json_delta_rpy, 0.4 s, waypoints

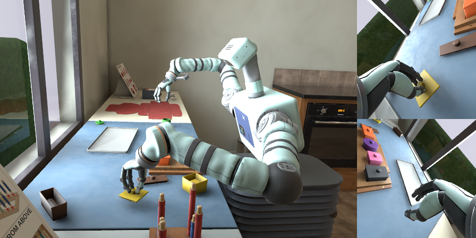R 478 -347 972, 0 1 -100, 86 50 1, 32, tips 13 17 105, 20 61 106, 6 62 105. L 568 334 847, 1 0 -100, -83 56 0, 10, tips 13 -28 104, 20 -51 105, 5 -51 105. Base. Camera 512 1026 1247, -8 -96 -26, -100 7 5

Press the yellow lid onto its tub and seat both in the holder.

{"right": {"position": {"x": 0.3, "y": 0.7, "z": -0.3}, "thumb": {"thumb_x": 0.3, "thumb_y": 0.3, "thumb_z": 0.0}, "index": {"index_x": 0.0, "index_y": 0.1, "index_z": 0.0}, "middle": {"middle_x": 0.0, "middle_y": -0.4, "middle_z": 0.0}}, "left": {"position": {"x": -92.2, "y": -39.4, "z": 20.9}, "rotation": {"roll": -0.3, "pitch": 0.3, "yaw": -10.8}, "grip": 0.11, "thumb": {"thumb_x": 0.0, "thumb_y": -1.4, "thumb_z": 0.1}, "index": {"index_x": -0.4, "index_y": 1.9, "index_z": -0.6}, "middle": {"middle_x": 1.0, "middle_y": 0.2, "middle_z": -0.4}}, "base": {"forward": -0.1, "left": -0.1, "turn_left": 0.0}}
